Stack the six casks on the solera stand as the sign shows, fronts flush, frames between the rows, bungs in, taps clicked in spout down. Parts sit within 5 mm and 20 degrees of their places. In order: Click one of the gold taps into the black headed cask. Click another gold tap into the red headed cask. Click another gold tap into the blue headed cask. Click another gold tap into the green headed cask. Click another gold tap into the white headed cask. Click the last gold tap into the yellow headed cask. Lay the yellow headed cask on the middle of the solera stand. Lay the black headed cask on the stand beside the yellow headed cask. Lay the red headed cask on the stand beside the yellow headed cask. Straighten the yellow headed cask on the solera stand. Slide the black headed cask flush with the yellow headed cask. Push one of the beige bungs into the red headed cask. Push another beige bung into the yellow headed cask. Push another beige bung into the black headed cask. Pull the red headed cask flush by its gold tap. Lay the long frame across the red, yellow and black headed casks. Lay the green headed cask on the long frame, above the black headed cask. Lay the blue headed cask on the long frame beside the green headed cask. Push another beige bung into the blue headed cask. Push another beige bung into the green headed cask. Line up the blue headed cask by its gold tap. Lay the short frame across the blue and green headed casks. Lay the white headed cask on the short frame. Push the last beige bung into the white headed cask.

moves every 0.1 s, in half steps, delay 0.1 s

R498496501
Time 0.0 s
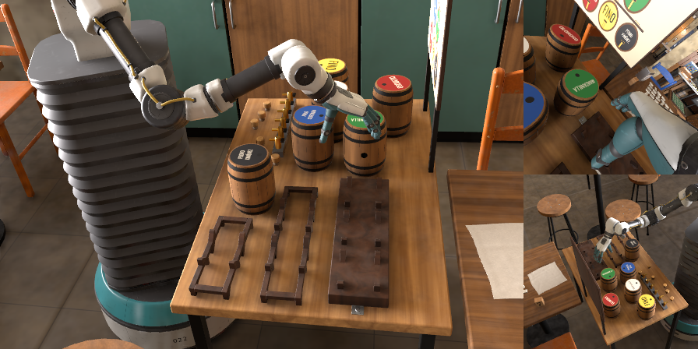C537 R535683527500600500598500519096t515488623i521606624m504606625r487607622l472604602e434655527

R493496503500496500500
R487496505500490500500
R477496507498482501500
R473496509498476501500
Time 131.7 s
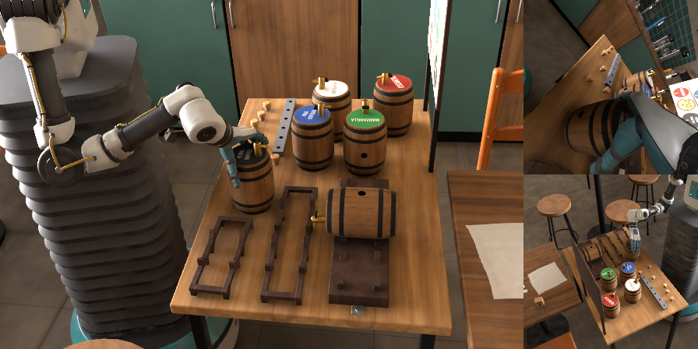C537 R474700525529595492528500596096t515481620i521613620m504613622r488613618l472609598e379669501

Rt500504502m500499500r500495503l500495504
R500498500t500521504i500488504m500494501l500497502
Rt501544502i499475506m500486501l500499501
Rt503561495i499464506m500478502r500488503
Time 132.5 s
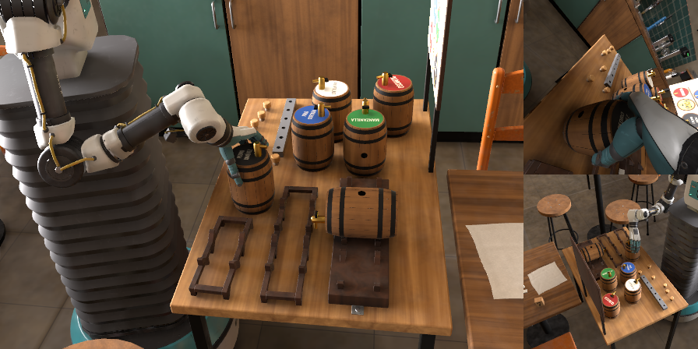C537 R474700525529595492528500596096t516492623i521608621m503610623r487606622l472604602e379669501

Rt501557494m501479502r502490502
R501494502
R501472502
R501446502
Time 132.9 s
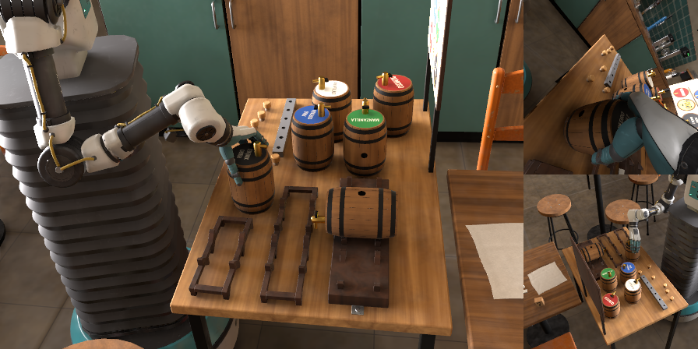C537 R474699524529595491528500596096t518493624i522609621m503612623r486607622l472604602e379669501

R503420501t498555494m502477502r503488502
R501414502502504499500
R505428496504514498500t496555494m502475502
R511450489506526500500
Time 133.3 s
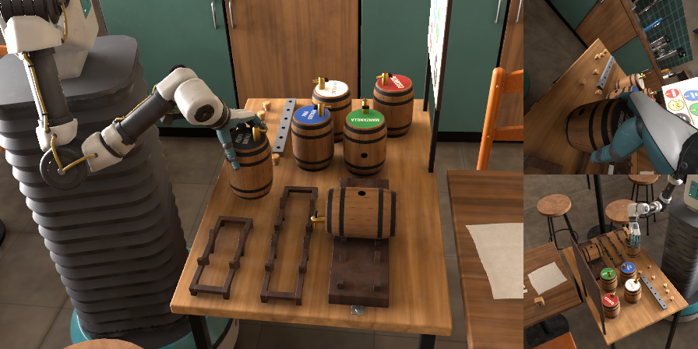C537 R474685524529595491531499595096t518494624i523610621m504612623r487608622l472604602e383667495

R516462482509536501500t495554494
R521464478511540500500
R522462476511542500500
R523462473511542500500
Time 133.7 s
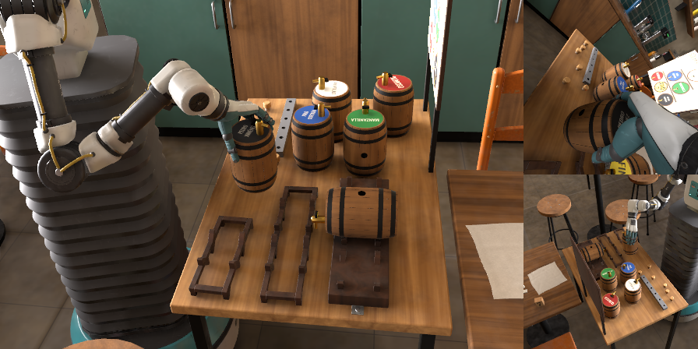C537 R478679519526596491554494584096t517494624i523610621m504612623r487608621l472604602e383665490

R523462473510542498500t496554494r504486503
R524464470512540497500
R524466468512542497500
R524468468512540497500
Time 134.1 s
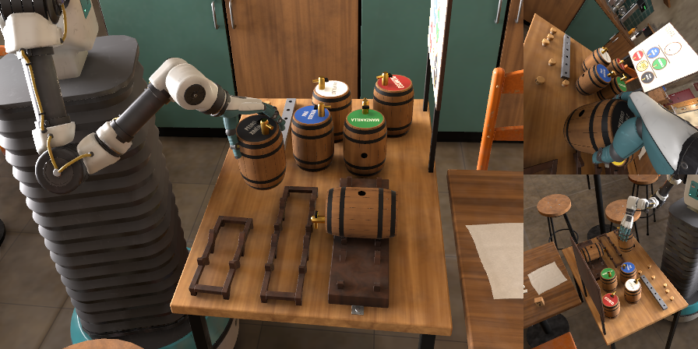C537 R483673513524597491575487565096t515494624i523610621m504613623r487609621l472604602e384662486

R524470468512540497500
R525470466513540499500t497553494i496466505m502474502r503485503
R524472464514542498500
R524472464514542496500
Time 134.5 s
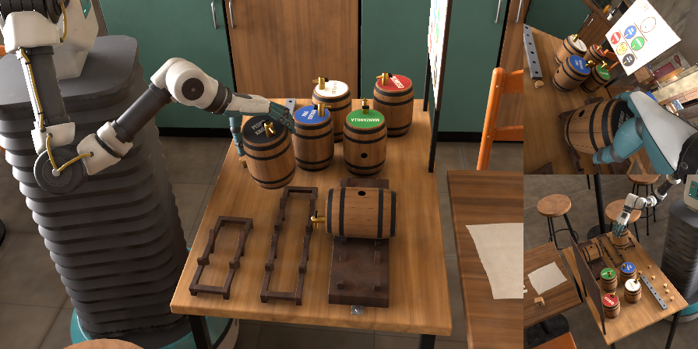C537 R487669507522597493588483544096t515494624i523610621m504613623r487609621l472604602e385661483

R524474464514542496500
R524472464512540497500
R523474462514540496500
R523474462513540495500i496466505r504484503
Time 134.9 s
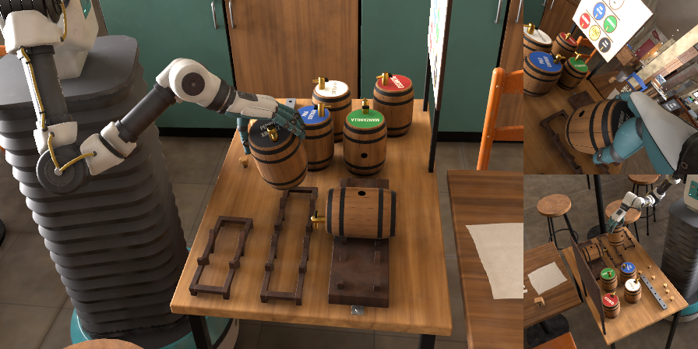C537 R492665499523597497597478513096t515494624i523610621m504613623r487609621l472604602e389659481

R522476460513542495500
R521476461513540495500
R522478460515540494500
R522480460515540494500
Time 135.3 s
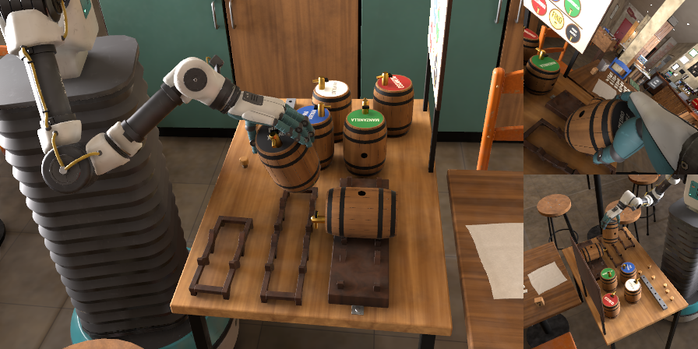C537 R497662491525597500596475484096t514494624i523610621m504613623r487609621l472604602e392658480

R523482462515540494500
R523484462515540494500
R523486462517540493500
R524488460516540491500
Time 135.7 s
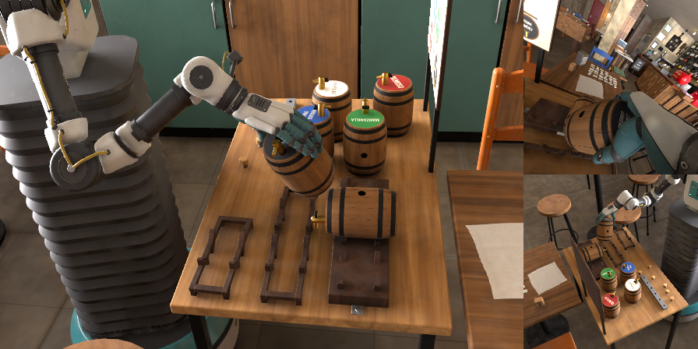C537 R502660484528596503588475460096t514494624i522610621m504613623r487609621l472604602e395658481

R524490460514538492500t499552495i495466505m502473502r505483503
R524492460514538492500
R527494461515538489500
R528498462515540489500
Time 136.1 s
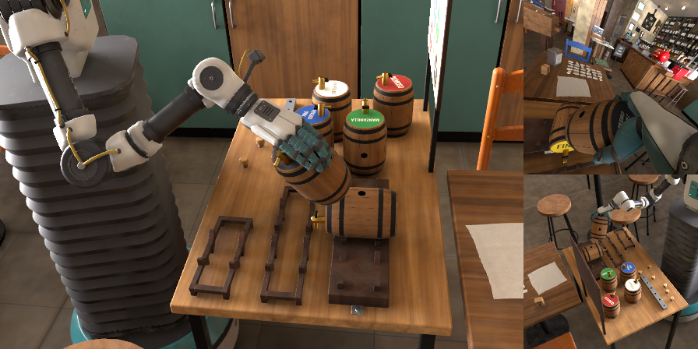C537 R508659474535593505571477434096t514494624i522610621m504612623r487609621l472604602e402658483

R528500462515540489500
R528502464515540489500
R529506466514538488500
R532510467514538488500
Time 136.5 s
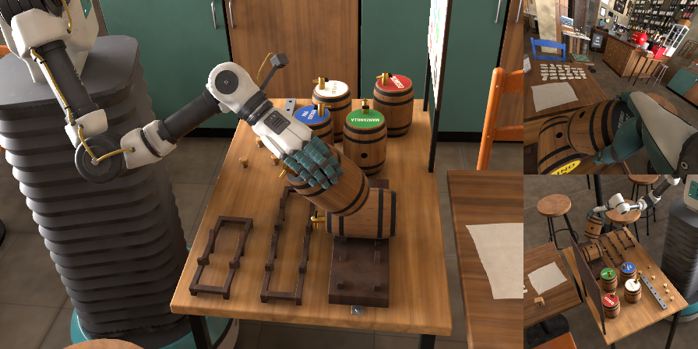C537 R514661468542591505552481417096t514494624i522610621m504612623r487609621l472604602e407658487

R532514467514538486500
R533518469514538486500
R532522472514538488500t500551495i495467505r505482503
R533524475516538487500
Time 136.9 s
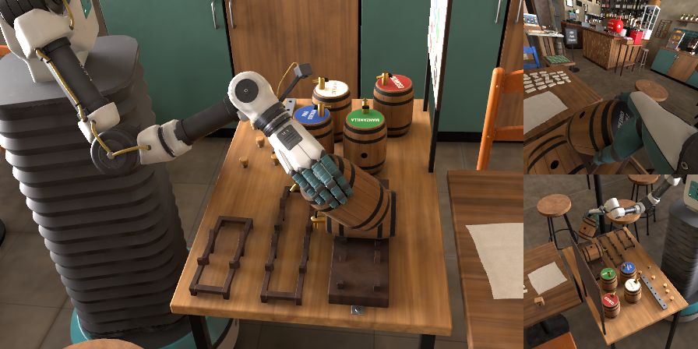C537 R521665461550587502528486405096t514494624i521609621m504612623r487609621l472604602e414657492

R535532479516540487500
R534538484516540487500
R534540488514538488500
R535540490516538487500
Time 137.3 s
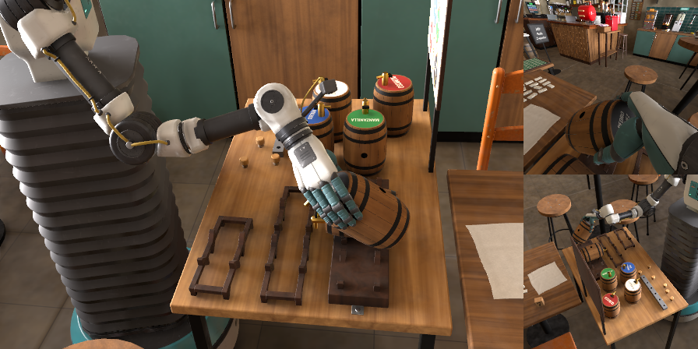C537 R528673457556583498502496400096t514494624i520609621m504612623r487609621l472604602e422655498

R530540494514534488500
R524540496513530490500
R513546501508518492500
R503546503
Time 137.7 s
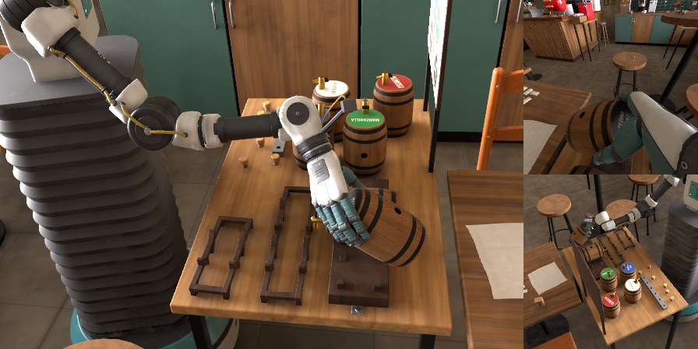C537 R535682455561579493480506402096t514494624i520609621m504612623r487609621l472604602e432650503

R494532502t501551495m501473502r505481503
hold
R496494502
hold
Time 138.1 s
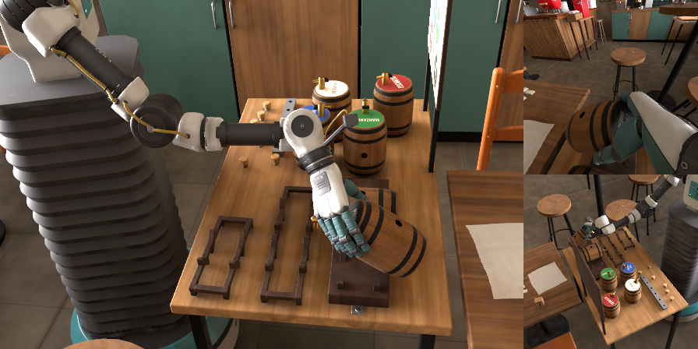C537 R535688455561579492479507403096t514494624i520609621m504612623r487609621l472604602e433650505

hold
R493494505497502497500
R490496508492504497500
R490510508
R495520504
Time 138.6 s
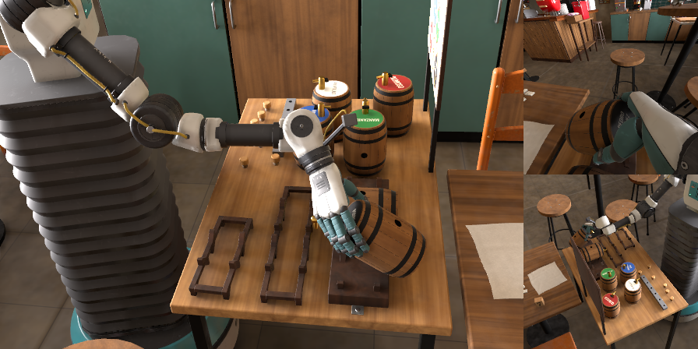C537 R535689455562578490478505403096t514494624i520609621m504612623r487609621l472604602e432650506

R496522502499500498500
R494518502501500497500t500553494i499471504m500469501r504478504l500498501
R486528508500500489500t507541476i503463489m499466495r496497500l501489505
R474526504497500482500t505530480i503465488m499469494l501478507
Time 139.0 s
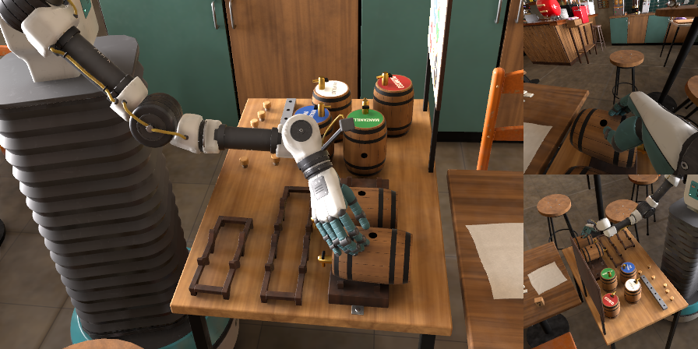C537 R534691455564576488477504403020t517545619i517575627m505585625r492592624l472603603e431651506

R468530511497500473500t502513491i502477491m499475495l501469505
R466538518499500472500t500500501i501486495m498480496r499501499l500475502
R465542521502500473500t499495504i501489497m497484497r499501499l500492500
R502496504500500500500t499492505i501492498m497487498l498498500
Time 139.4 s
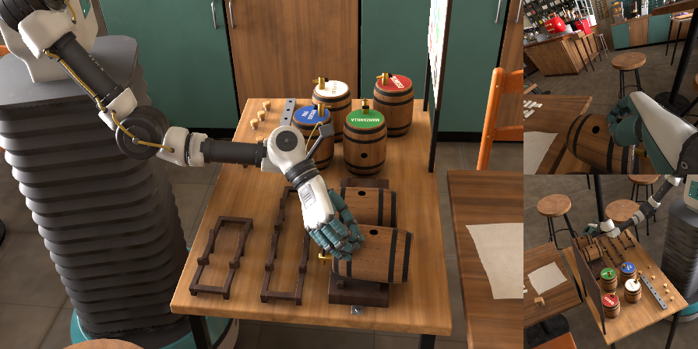C537 R531692454575565484478502403000t518557612i519563623m507575625r488594623l475579609e423657504

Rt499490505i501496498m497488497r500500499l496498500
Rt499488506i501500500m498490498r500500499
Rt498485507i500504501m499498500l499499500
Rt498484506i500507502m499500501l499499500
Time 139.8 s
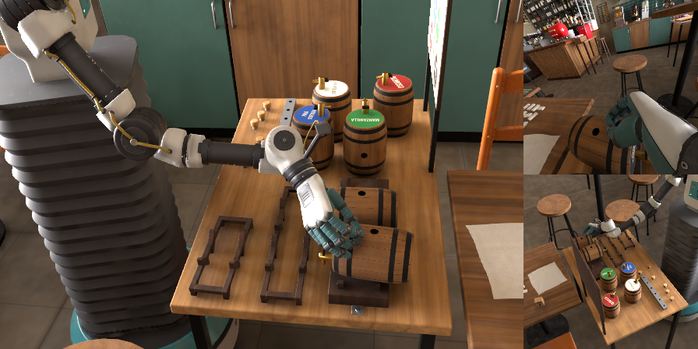C537 R531691454575564483478500402004t517545619i521560623m505569624r488594622l473576609e423657504

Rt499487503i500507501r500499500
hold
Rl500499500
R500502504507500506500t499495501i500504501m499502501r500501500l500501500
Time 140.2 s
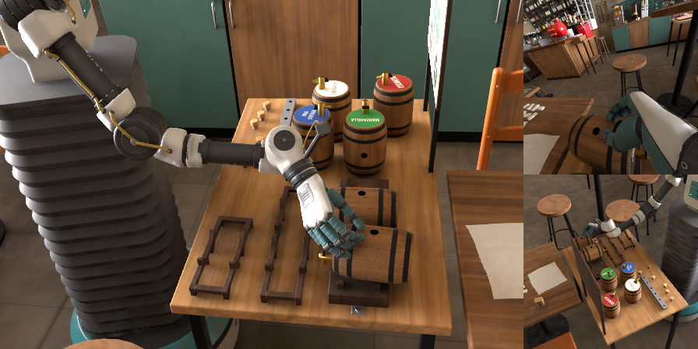C537 R531691454575564483478501402022t516532623i521567624m505570625r488594622l472576609e423657504

R498490501514498512500t499479503i500519502m499518502r500509499l499510499
R498482496522498517500t499461499i500538498m499535499r500517497l499525495
R497478493523496519500t500455494i500540494m500538495r500519495l498532490
R496482491523496519500m500527494r500513496l501520492
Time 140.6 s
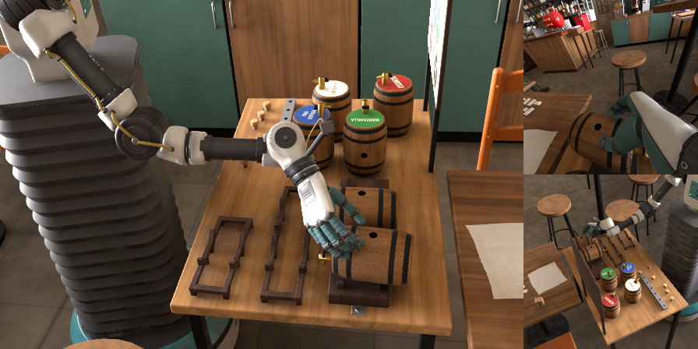C537 R531690454571570489478506403060t515512626i521586626m504587627r488602621l472587608e424656503

R495490493523496519500i500512496l501511493
R495494493523496519500l501505496
R495500493524496520500
R495502493524496520500l499504497
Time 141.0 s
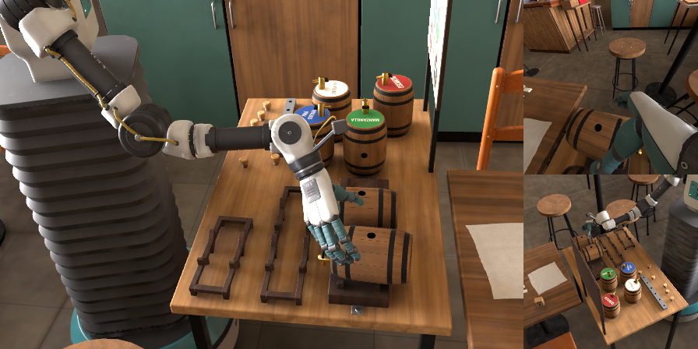C537 R530689452560580504480520404096t515480618i521614620m504614621r487615617l473608600e429650498

R497502493523496519500l499504497
R497506493523496519500
R496506491523496519500
R496506491523496519500l499501499
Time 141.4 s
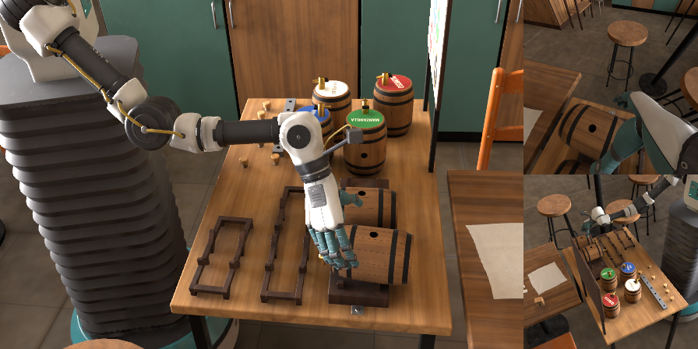C537 R530691451550585518478532408096t515480618i521614620m504614621r487615617l472611598e436643496

R497506493523496519500
R496504495518496516500
Rl499503498
hold
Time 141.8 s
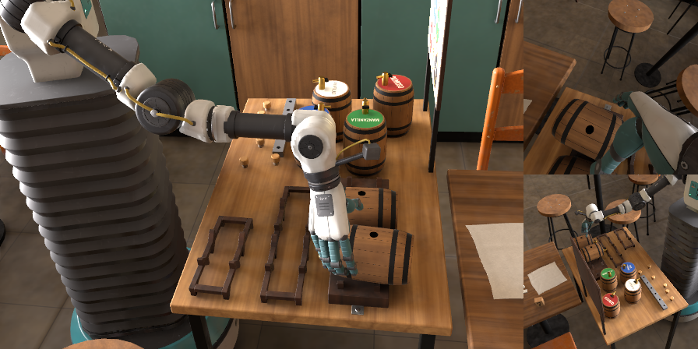C537 R529693450539587531477542412096t515480618i521614620m504614621r487615617l472609599e443633495

Rl500503498
hold
hold
hold
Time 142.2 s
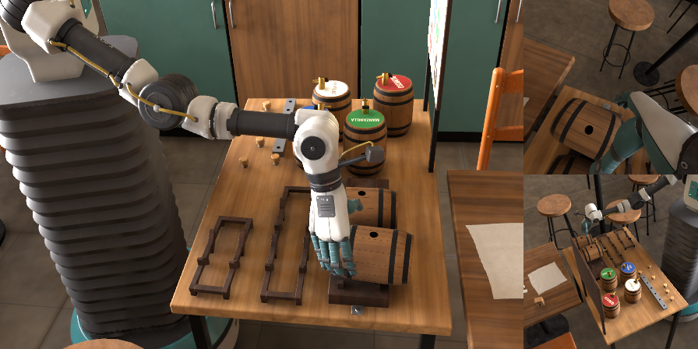C537 R529693450538587532477542412096t515480618i521614620m504614621r487615617l472612597e443633495

R496494502
R494494500
R491494499
hold
hold
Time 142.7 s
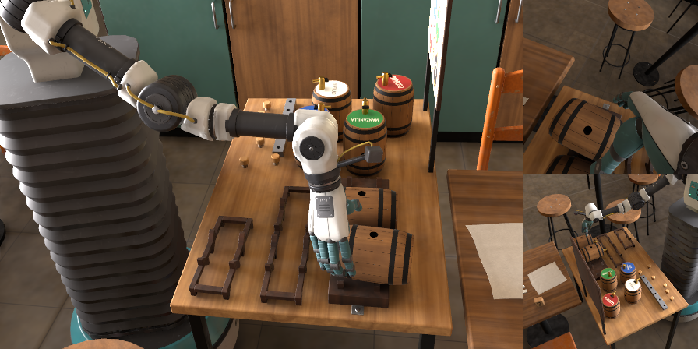C537 R528692449538587531477542412096t515480618i521614620m504614621r487615617l472612597e443634494

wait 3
R497494503e501506497
Re500516494
Re499528492
Re498534490
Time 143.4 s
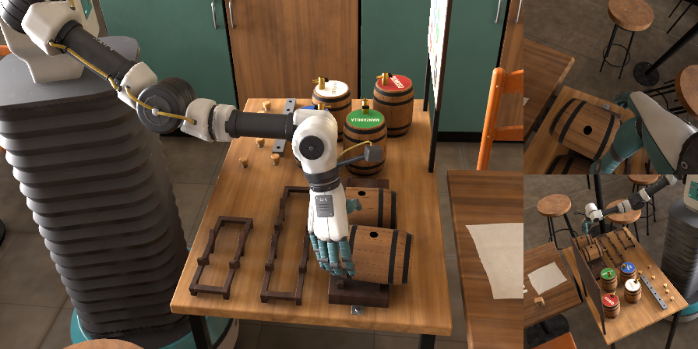C537 R528692449538587531477542412096t515480618i521614620m504614621r487615617l472612597e442636494

R498492501e500538489
Re500542489
Re501544487
Re502546488
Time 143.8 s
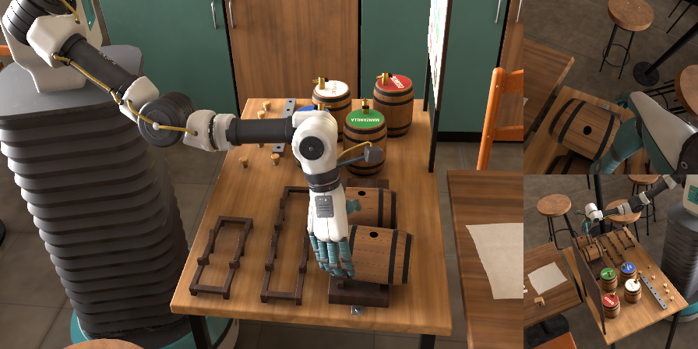C537 R528692449538587531476542412096t515480618i521614620m504614621r487615617l472612597e442643492

Re504544488
Re506542489
Re506538489
R496494502e506534489
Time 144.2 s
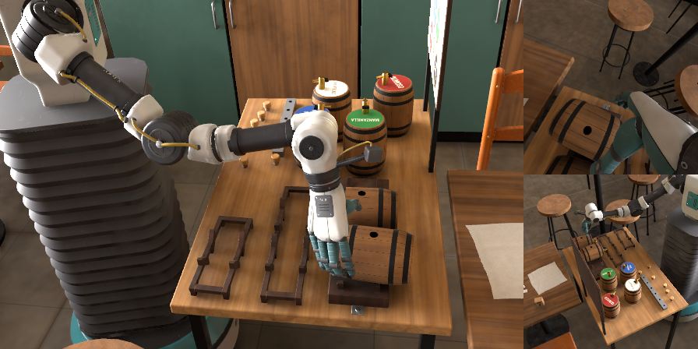C537 R528692449538587531476542412096t515480618i521614620m504614621r487615617l472612597e442653490

R496496502e507530491
Re508526492
Re506520493
R499496503e507514495
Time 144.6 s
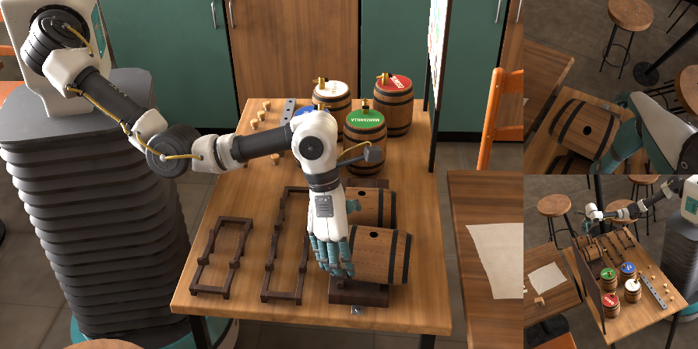C537 R528692449538587531476542412096t515480618i521614620m504614621r487615617l472612597e443661488

Re505506496
hold
R496496502
hold
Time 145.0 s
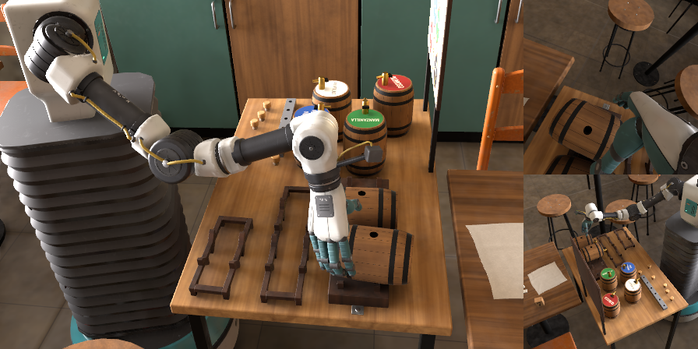C537 R528692449538587531477542412096t515480618i521614620m504614621r487615617l472612597e443662488

hold
hold
R505516502504502498500
R514532503507502497500
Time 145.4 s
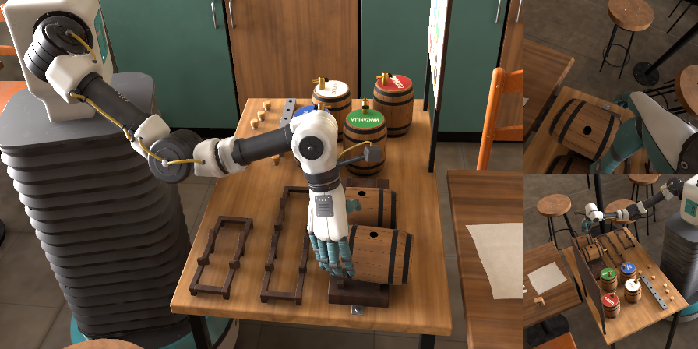C537 R529693449539587532476543413096t515480618i521614620m504614621r487615617l472612597e443662488

R521544509
R521542515
R519542520
R517540521
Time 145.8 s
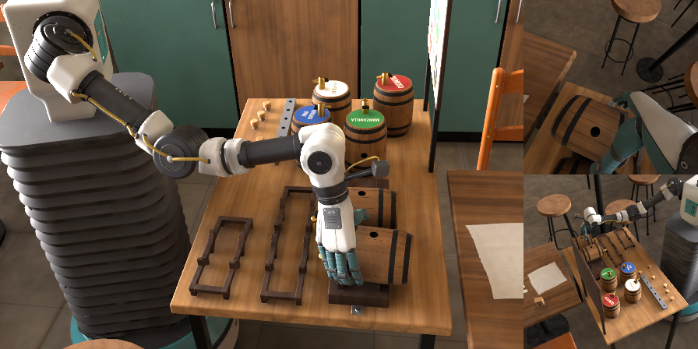C537 R533701451540585534476546414096t515480618i521614620m504614621r487615617l472612597e445661491

R513532516
R509522511
R502508506
hold
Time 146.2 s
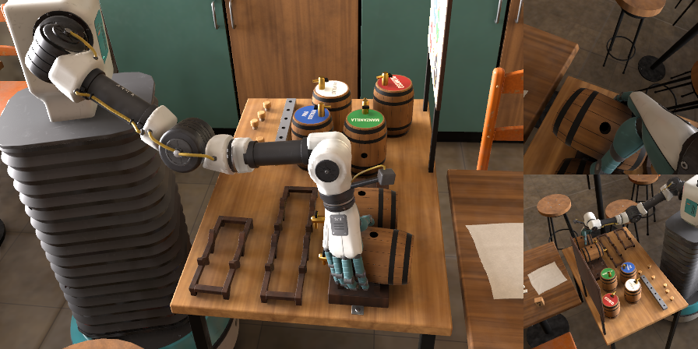C537 R536707453540585534476545414096t515480618i521614620m504614621r487615617l472612597e448659495

R497496503
Rt500503503i500494504m500496503r500495503l500490507
hold
Rt500504502i500493504m500495503r500495503l500495504
Rt499502500i500497501m500495502r500495502
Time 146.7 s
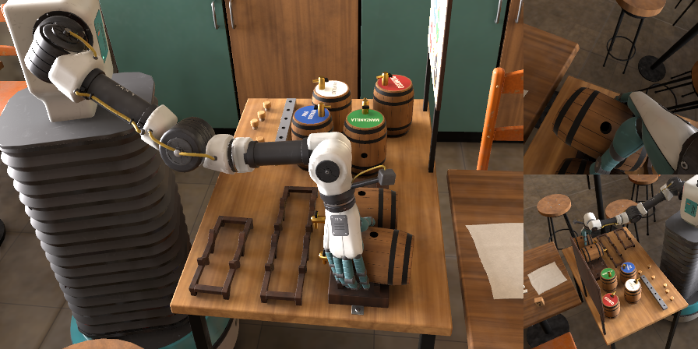C537 R536707453540585534476545414096t516478619i521611622m504611623r488611620l472605602e448659495

Rt499503500m500495502r500495502
Rm500495501r500495501
Rr500495501
Rm500495500r500495500
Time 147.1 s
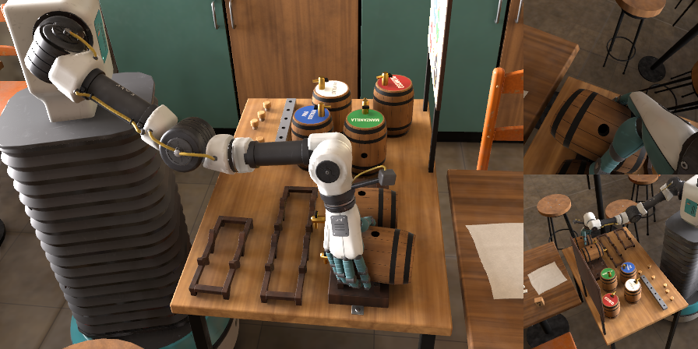C537 R536707453540585534476545414096t516480619i522610622m504605625r488606621l472604602e448659495

Rm500494500r500495500
Rt499511504i499491504m500497501r500499500l499499501
Rt499536506i499478506m500491501r500495501l500498501
Rt501558502i499467506m500483501r500491502l500497502
Rt501563498i499463505m501478500r500488502l500498501
Rl500499500
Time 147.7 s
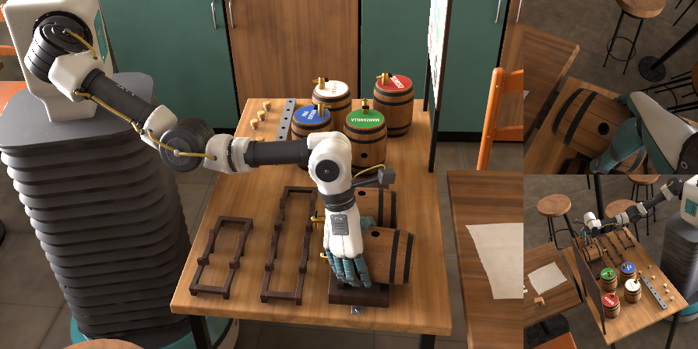C537 R536707453540585534477545414096t517485621i522608623m504605625r487604621l472603603e448659495

Rt500560497m501477500l500499501
Rt499560497r501487502l500501500
Rl500501499
Rl501499501
